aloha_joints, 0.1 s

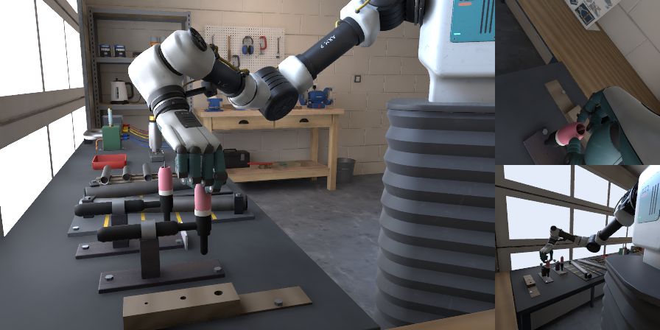R joints 27 43 80 75 -95 -65, 474 -415 141, 1 1 -100, 42 91 1, 11, tips 17 27 107, 18 64 108, 7 44 74, -10 41 66, -21 39 59. Torso joints 447. Base. Camera 1029 -102 320, -90 -38 -20, -38 92 0
[0.466, 0.743, 1.392, 1.311, -1.651, -1.138, 0.12, 0.017, 0.027, 0.107, 0.018, 0.064, 0.108, 0.007, 0.044, 0.074, -0.010, 0.041, 0.066, -0.021, 0.039, 0.059, 0.447, 0.000, 0.000, 0.000]

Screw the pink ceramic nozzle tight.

[0.397, 0.778, 1.465, 1.319, -1.552, -1.008, 0.00, 0.019, 0.039, 0.101, 0.020, 0.052, 0.101, 0.007, 0.044, 0.071, -0.010, 0.041, 0.063, -0.021, 0.039, 0.057, 0.447, 0.000, 0.000, 0.000]
